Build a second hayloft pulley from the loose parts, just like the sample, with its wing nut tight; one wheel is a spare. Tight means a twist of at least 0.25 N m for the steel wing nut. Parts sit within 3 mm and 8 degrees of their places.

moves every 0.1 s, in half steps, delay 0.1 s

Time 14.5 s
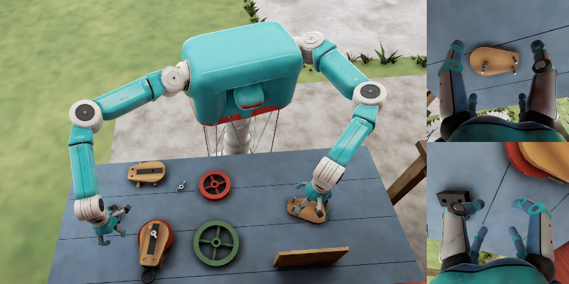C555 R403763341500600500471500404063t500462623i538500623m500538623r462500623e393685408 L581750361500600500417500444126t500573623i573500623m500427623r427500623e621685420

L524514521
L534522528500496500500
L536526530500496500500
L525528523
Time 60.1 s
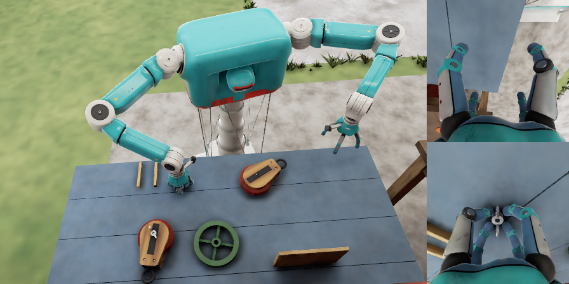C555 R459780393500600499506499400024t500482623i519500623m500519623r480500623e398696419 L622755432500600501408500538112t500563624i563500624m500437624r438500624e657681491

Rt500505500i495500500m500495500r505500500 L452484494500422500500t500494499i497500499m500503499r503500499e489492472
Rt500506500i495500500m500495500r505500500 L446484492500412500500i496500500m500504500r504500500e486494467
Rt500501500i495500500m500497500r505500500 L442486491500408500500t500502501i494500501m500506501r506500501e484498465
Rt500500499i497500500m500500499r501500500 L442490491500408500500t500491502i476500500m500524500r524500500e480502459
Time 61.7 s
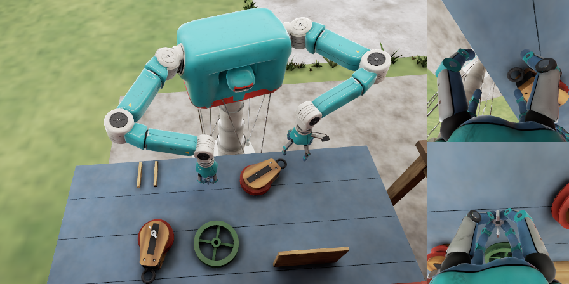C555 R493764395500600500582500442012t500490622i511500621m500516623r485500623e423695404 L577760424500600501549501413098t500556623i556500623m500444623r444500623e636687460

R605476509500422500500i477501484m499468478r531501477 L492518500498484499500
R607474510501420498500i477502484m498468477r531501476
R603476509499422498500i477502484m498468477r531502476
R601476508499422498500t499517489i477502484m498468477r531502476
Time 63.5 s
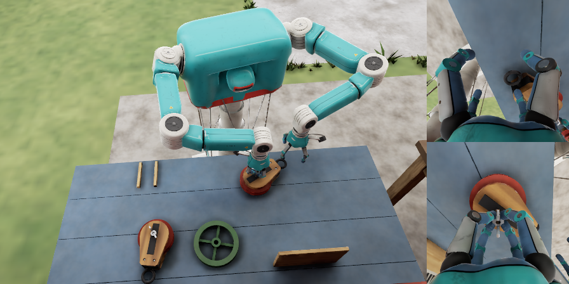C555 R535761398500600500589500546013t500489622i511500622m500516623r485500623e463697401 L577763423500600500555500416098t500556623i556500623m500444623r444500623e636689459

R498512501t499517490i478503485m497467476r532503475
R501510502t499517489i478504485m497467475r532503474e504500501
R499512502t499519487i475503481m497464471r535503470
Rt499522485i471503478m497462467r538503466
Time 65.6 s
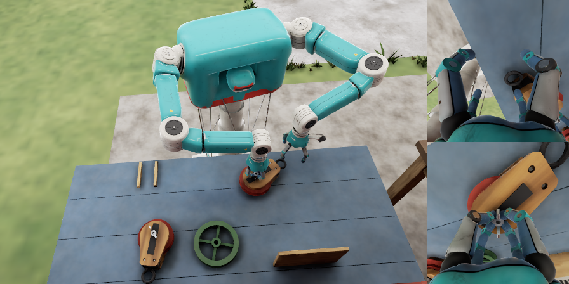C555 R535764398501600500549500413012t500490622i511500622m500515622r486500622e463700401 L577763423500600500555500416098t500556623i556500623m500444623r444500623e636689459

Rt500501500i499500500m500499500r501500500 L494528500500498500500
Rt500499500i501500500m500501500r499500500 L494542500
Rt500498500i502500500m500502500r498500500 L496540499
Rt500497499i502500499m500503499r497500499 L498534501
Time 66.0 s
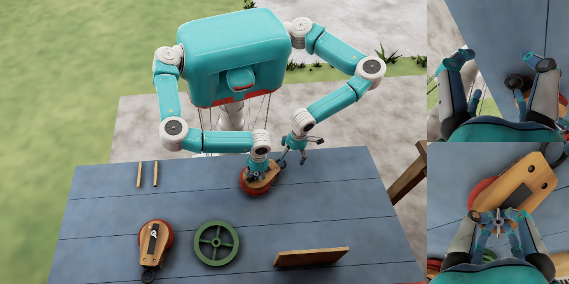C555 R535764398501600500549500413017t500488623i514500623m500518623r484500623e463700401 L576769423500600500555500417098t500556623i556500623m500444623r444500623e634694458

Rt500491500i507500500m500507500r492500500 L499530502499500502500
R498496499t500480500i518500500m500517500r484500501 L499524502
R500492500t500475500i529500499m500523500r477500501
R498488499t500475500i528500500m500524500r475500501
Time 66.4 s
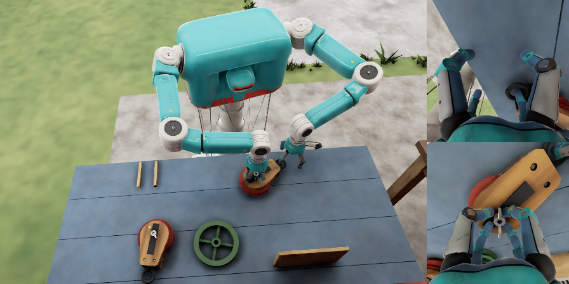C555 R535764397500600500549500413040t500474623i524500623m500528623r475500623e462700401 L576776423499600500555501417098t500556623i556500623m500444623r444500623e634697458

R491486496i518500500m500515500r483500500
R486486492 L499498502
R484490490
R484494490
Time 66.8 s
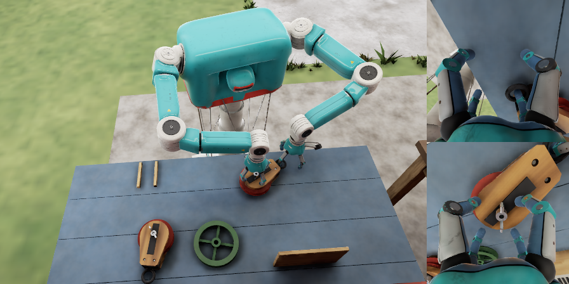C555 R532762396501600500549500413078t500454623i546500623m500546623r455500623e460699401 L576776423499600500555500417098t500556623i556500623m500444623r444500623e634697458

R484494490
R490494483
R502498469
R500498461e513492499
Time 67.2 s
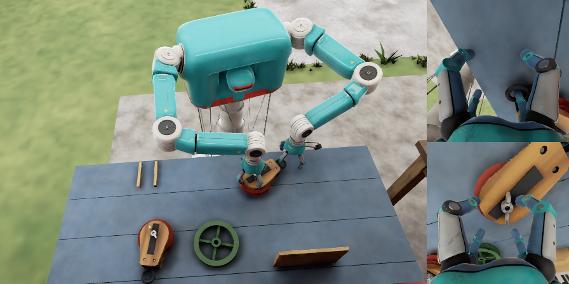C555 R530761392501600500549500413079t500454623i546500623m500546623r454500623e459699401 L576776423499600500555500417098t500556623i556500623m500444623r444500623e634697458

R486498459
R467496469
R454498486500500500500
R451498506
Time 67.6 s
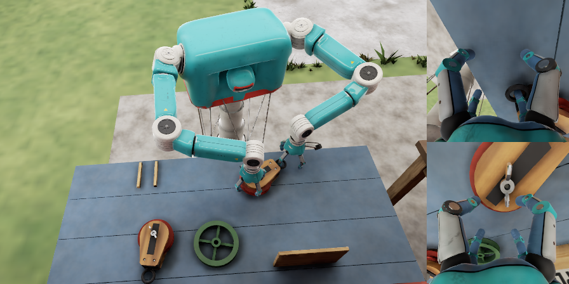C555 R526761384500600500549500413079t500454623i546500623m500546623r454500623e454698400 L576776423499600500555501417098t500556623i556500623m500444623r444500623e634697458

R454498525
R466498541i497500501
R485498550
R507498552i496500501
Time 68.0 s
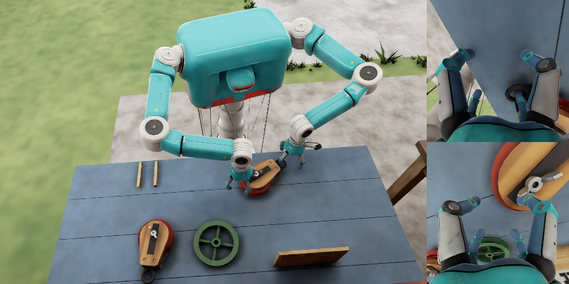C555 R518761390501600500549500413079t500454623i547500623m500546623r454500623e446698400 L576776423499600500555501417098t500556623i556500623m500444623r444500623e634697458

R527498546i498500500
R541498532
R551498511i502500500
R548498490i504500500
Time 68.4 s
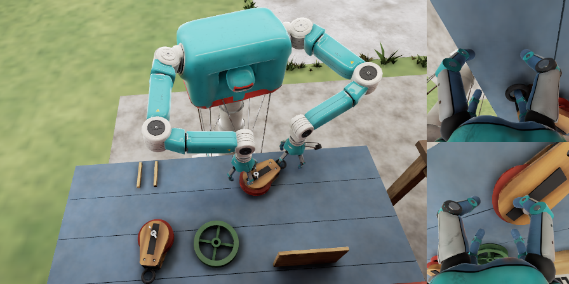C555 R524761397500600501549500413079t500454623i542500623m500546623r454500623e453699400 L576776423499600500555501417098t500556623i556500623m500444623r444500623e634697458

R541498471i505500500
R523498459i506500500
R505498450i506500500
R486498453
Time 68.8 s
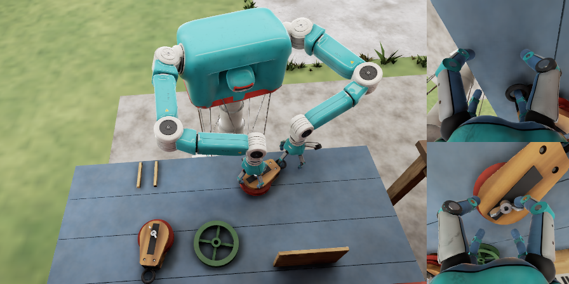C555 R531762391500600501549501413079t500454623i547500623m500546623r454500623e460699401 L576776423499600500555500417098t500556623i556500623m500444623r444500623e634697458

R467496462e476490496
R454498479i498500500
R448498501i496500500
R451498520i494500500
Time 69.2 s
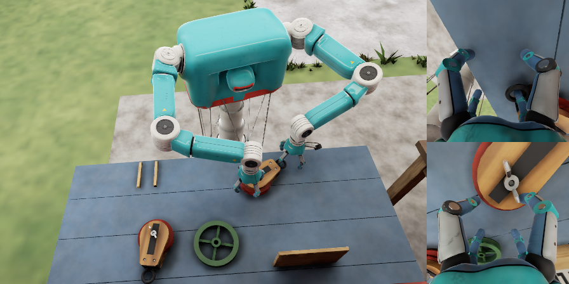C555 R524762384500600501549500413079t500454623i552500623m500546623r454500623e452698400 L576776423499600500555501417098t500556623i556500623m500444623r444500623e634697458

R463498538i493500500
R481498549i492500500
R503498552
R521498547i497500500
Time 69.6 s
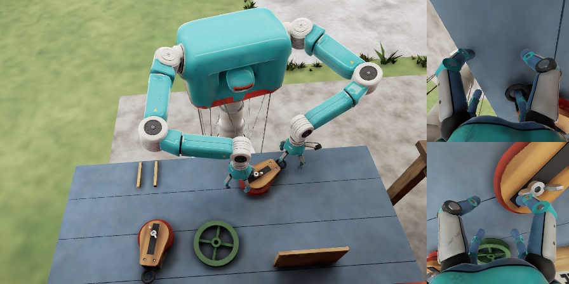C555 R518762392501600500549500413079t500454623i545500623m500546623r454500623e447698400 L576776423499600500555501417098t500556623i556500623m500444623r444500623e634697458

R538498535
R547498517i502500500
R550498497i504500500
R543498476i505500500
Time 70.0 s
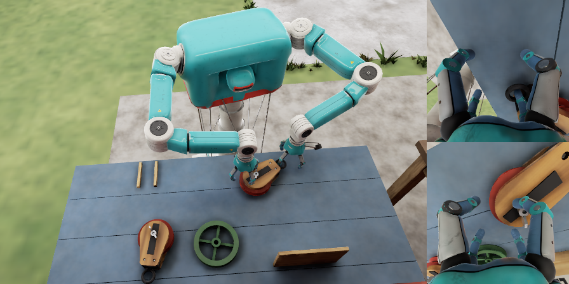C555 R526762397500600501549501413079t500454623i541500623m500546623r454500623e455699400 L576776423499600500555500417098t500556623i556500623m500444623r444500623e634697458

R531498461i506500500
R510498453i506500500
R490498450i505500500
R471498459
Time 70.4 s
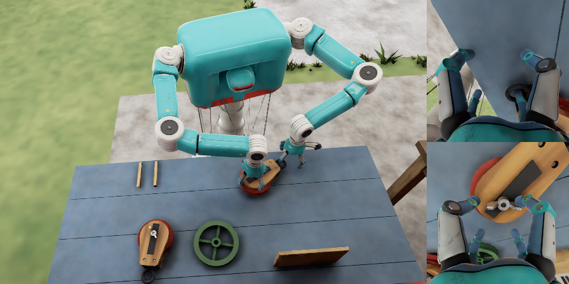C555 R531762389500600501549501413079t500454623i548500623m500546623r454500623e459699401 L576776423499600500555501417098t500556623i556500623m500444623r444500623e634697458

R455498476i499500500e460488496
R450498495i497500500e453490496
R451496514i495500500
R460498533i493500500
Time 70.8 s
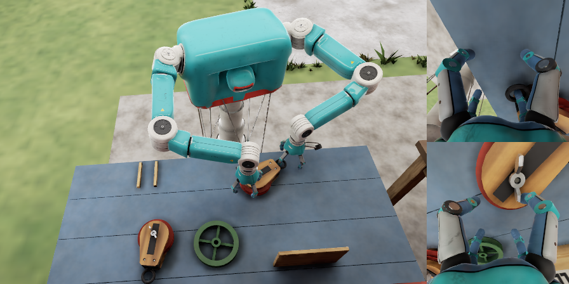C555 R522762385500600501549500413079t500454623i552500623m500546623r454500623e450698400 L576776423499600500555501417098t500556623i556500623m500444623r444500623e634697458

R475498547i492500500
R496498553i493500500
R516498550
R533498538
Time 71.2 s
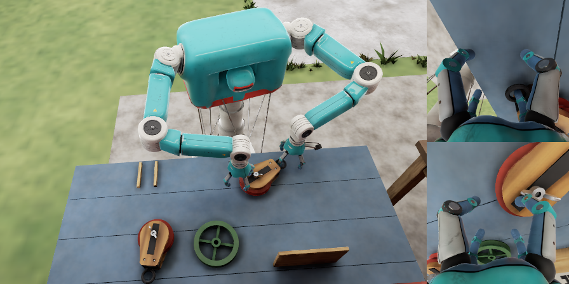C555 R519762394501600500549500413079t500454623i543500623m500546623r454500623e447698400 L576776423499600500555501417098t500556623i556500623m500444623r444500623e634697458

R546498522i502500501
R551500503i504500501
R546498481i505500501
R534498464i506500500
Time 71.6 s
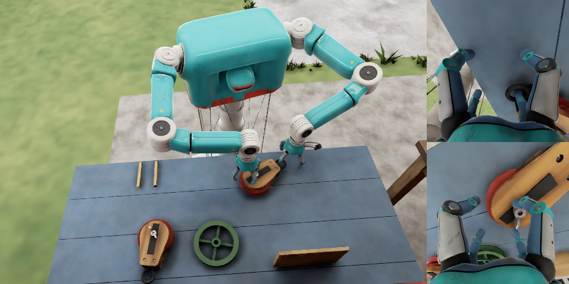C555 R528762397500600501549501413079t500454623i542500623m500546623r454500623e457699401 L576776423499600500555500417098t500556623i556500623m500444623r444500623e634697458

R517496453i506500500
R496496451i505500500
R474498456
R458500470
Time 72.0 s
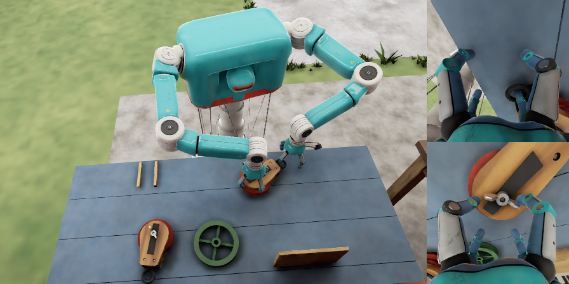C555 R530762387500600501549501413079t500454623i550500623m500546623r454500623e458699401 L576776423499600500555501417098t500556623i556500623m500444623r444500623e634697458

R449498489i497500500e453492496
R450498510i495500500
R457498530i493500500
R472498544i492500500
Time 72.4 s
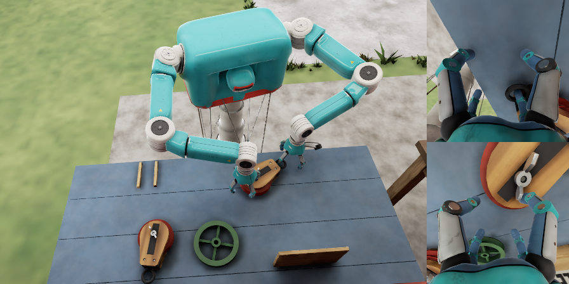C555 R520763386500600500549500413079t500454623i552500623m500546623r454500623e448698400 L576776423499600500555501417098t500556623i556500623m500444623r444500623e634697458

R490498553i493500500
R512498549i496500500
R532498535
R534498519
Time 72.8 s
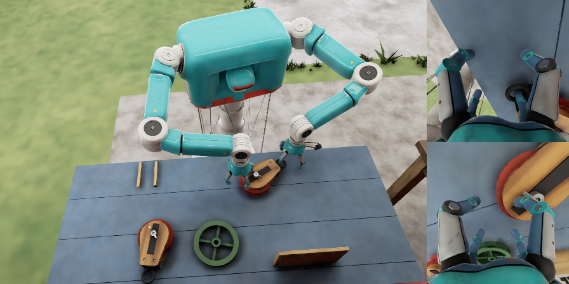C555 R520762395500600500549500413079t500454623i542500623m500546623r454500623e449699400 L576776423499600500555501417098t500556623i556500623m500444623r444500623e634697458

R518498509i503500500
Ri505500500
Ri506500500
Ri506500500
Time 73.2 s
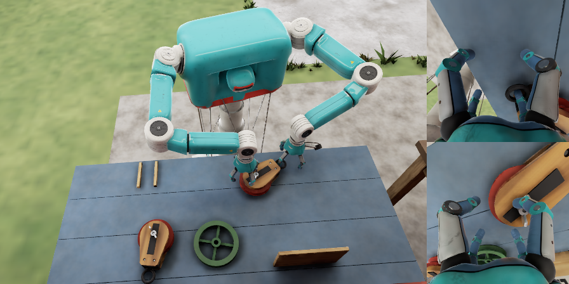C555 R523763397500600501549500413079t500454623i542500623m500546623r454500623e451699400 L576776423499600500555501417098t500556623i556500623m500444623r444500623e634697458

R500494500i507500500
R498488501i507500500
R494478500
R492470500i503500500
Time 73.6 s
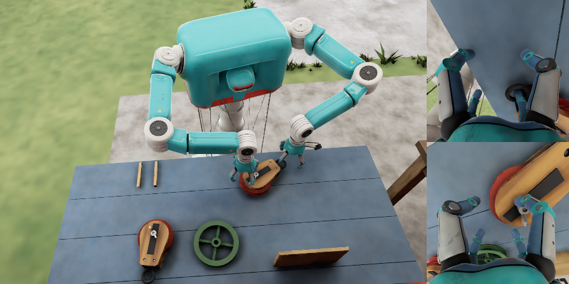C555 R523761397500600501549500413079t500454623i547500623m500546623r454500623e450698400 L576776423499600500555501417098t500556623i556500623m500444623r444500623e634697458

R494474500i499500500
R496484501i498500500
hold
hold
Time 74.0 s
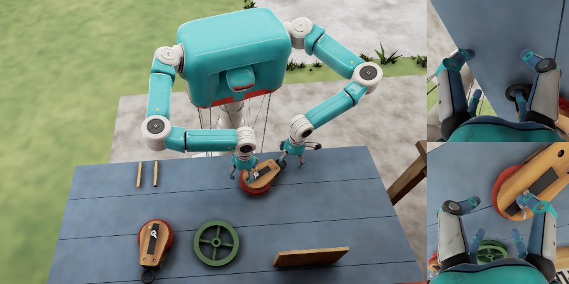C555 R522757396500600501549500413079t500454623i548500623m500546623r454500623e449696400 L576776423499600500555501417098t500556623i556500623m500444623r444500623e634697458

Ri499500500
R502498501500494500500t500509500i492500500m500492500r508500500
R504498501500486500500t500512500i488500500m500488500r512500500
R503498503500474500500t500512500i488500500m500488500r512500500
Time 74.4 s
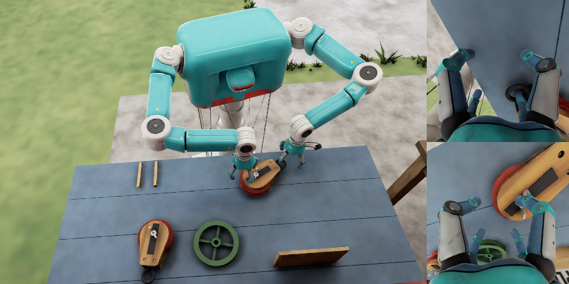C555 R522757396500600501553500415067t500460623i542500623m500541623r459500623e450696400 L576776423499600500555501417098t500556623i556500623m500444623r444500623e634697458

R503498503500460500500t500512500i488500500m500488500r512500500
R508498502498446499500t500512500i488500500m500488500r513500500e506492500
R510496503498434499500t500512500i488500500m500488500r513500500e513492499
R512496503500422500500t500510500i488500500m500488500r511500500e515496500
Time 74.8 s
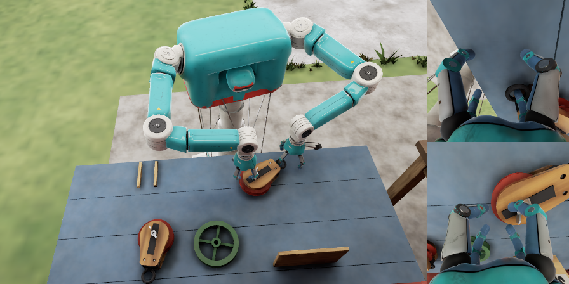C555 R524757396500600500581500441039t500475623i528500623m500527624r473500624e452695400 L576776423499600500555501417098t500556623i556500623m500444623r444500623e634697458

R512498501501412498500t500507498i489500497m500488496r512500496e515496500
R514498502499406498500t500502500i497500500m500497500r504500500
R514496504499404498500t500505498i492500497m500492497r508500497
R514496504500404500500t500513493i481500490m500481490r519500490
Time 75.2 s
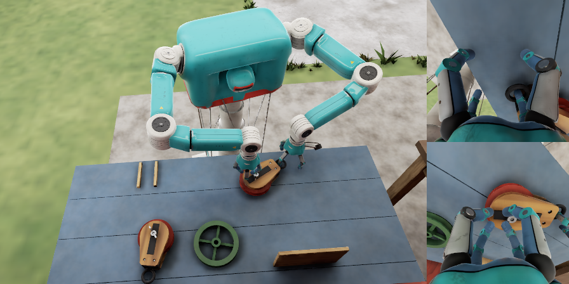C555 R527757396500600500600500504024t500481622i520500622m500519622r482500622e454695400 L576776423499600500555501417098t500556623i556500623m500444623r444500623e634697458

R514498502500402500500t500502500i496500499m500496499r504500499
R514498502499402498500t500507497i490500495m500490495r510500495
R514496504499402498500t500492505i510500506m500511506r488500506e516492500
R514496504498402499500e518488501
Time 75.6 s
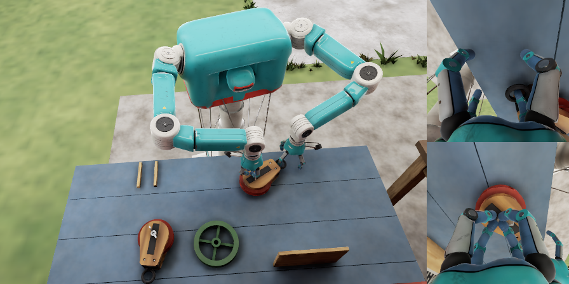C555 R530757397500600500572499569007t500488620i510500618m500509619r492500619e458694400 L576776423499600500555501417098t500556623i556500623m500444623r444500623e634697458

R514498502498404499500
R514498502501404498500i505500502
R512498503501404498500
R512496503498412499500
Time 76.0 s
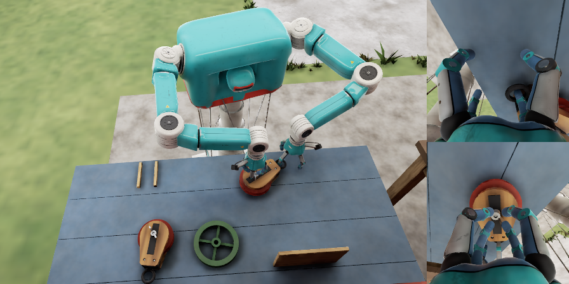C555 R533758397500600501509499600024t500481623i519500623m500519623r481500623e461694400 L576776423499600500555501417098t500556623i556500623m500444623r444500623e634697458

R512496503498422499500
R510496503500436500500
R506498502500448500500
R504504501500464500500
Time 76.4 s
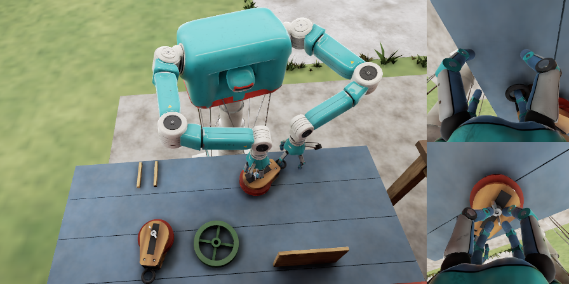C555 R535757397500600500461499592024t500481623i519500623m500519623r481500623e463694401 L576776423499600500555501417098t500556623i556500623m500444623r444500623e634697458

R503516503501482498500e504504501
R501524502501494498500
R500526500498498499500
R498520501
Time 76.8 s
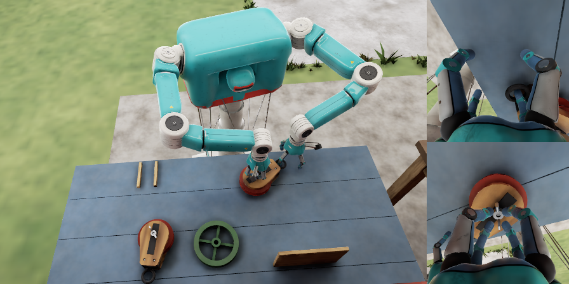C555 R535762397500600500453500588024t500481623i519500623m500519623r481500623e464696401 L576776423499600500555501417098t500556623i556500623m500444623r444500623e634697458

hold
hold
hold
R500498500500542500500
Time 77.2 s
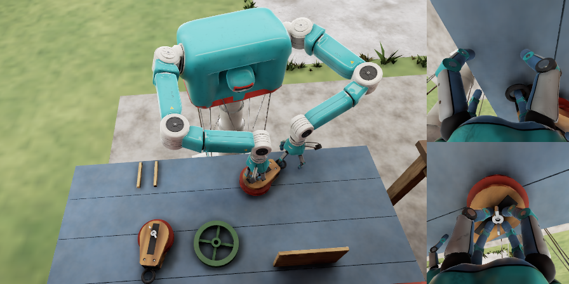C555 R535764397500600500453500588024t500481623i519500623m500519623r481500623e464697401 L576776423499600500555501417098t500556623i556500623m500444623r444500623e634697458

R500498500502582501500
R499498502502598501500
R501496502499598502500
R501496502499598502500e502500501
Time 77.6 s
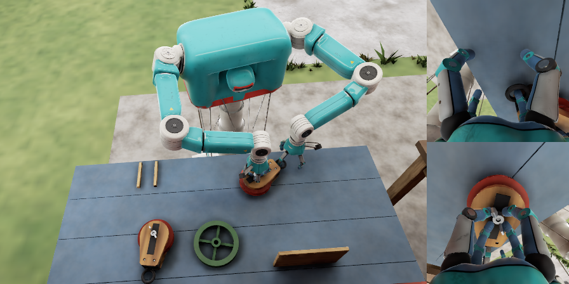C555 R535764397500600500516500599025t500481623i519500623m500519623r481500623e463698401 L576776423499600500555501417098t500556623i556500623m500444623r444500623e634697458

R501496502500600500500
R499496502500600500500
R499496502502600501500
R500498500502600501500t500500499m500500499
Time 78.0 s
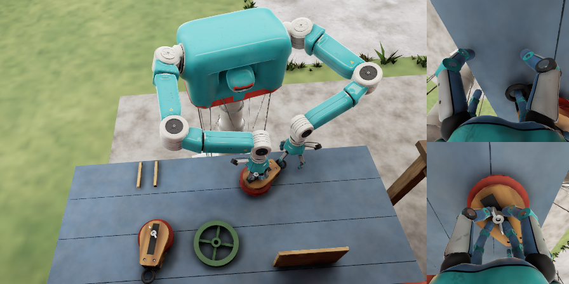C555 R535764397501600501578499562025t500481624i519500623m500519623r481500623e463699401 L576776423499600500555501417098t500556623i556500623m500444623r444500623e634697458

R502498501499600502500e502502501
R500496500499600502500
R500496500499598502500
R500496500500600500500
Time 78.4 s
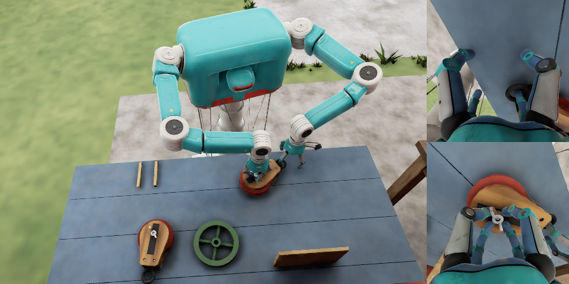C555 R535764397500600500600500494026t500480623i519500623m500519623r481500623e463700401 L576776423499600500555501417098t500556623i556500623m500444623r444500623e634697458

R500496500500600500500
R500496500500600500500t500502500
R500496500499602502500e502500501
R498496499499600502500
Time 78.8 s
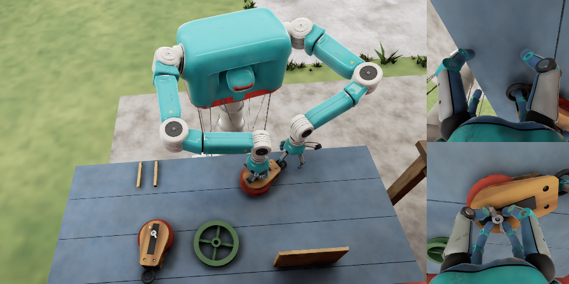C555 R535764397500600500571500430027t500479624i519500623m500520623r481500623e463702402 L576776423499600500555500417098t500556623i556500623m500444623r445500623e634697458

R498496499500592500500t500503499m500499500
R498496499500558500500 Lr499500500
R498496499500526500500t500504499
Rm500499500
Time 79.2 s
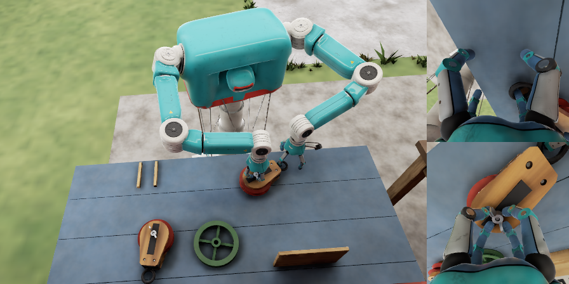C555 R535764397500600500536500407027t500479624i519500623m500520623r481500623e463703402 L576776423499600500556500417098t500556623i556500623m500444623r445500623e634697458

Rt500505498 Lr498500500
R501496498500510500500
R501498498500532500500t500506498m500499500
R500498500500556500500
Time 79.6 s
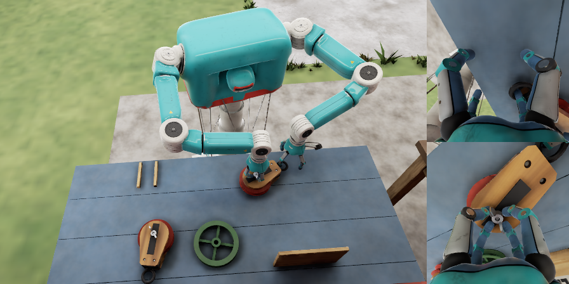C555 R535764397500600500529500404027t500478624i519500623m500519623r481500623e463703402 L576776423499600500556500417098t500556623i556500623m500444623r445500623e634697458

R500496500500568500500t500507497 Lr498500500
R500498500499568502500t500507497
R501498498499546502500t500507497
R501496498t500508497 Lr497500500
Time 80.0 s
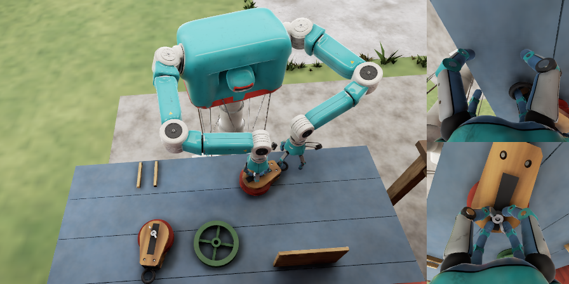C555 R535764397500600500491500400028t500479624i519500623m500520624r481500623e463704402 L576776423499600500556500417098t500556623i556500623m500444623r445500623e634697458

hold
Rt500508496m500498499
Rt500504497i504500500m500502499r496500500
R501496496499496498500t500495497i513500500m500512499r487500500 Lr497500499
R501494496499482498500t500484498i520500500m500523499r480500500 L495496505
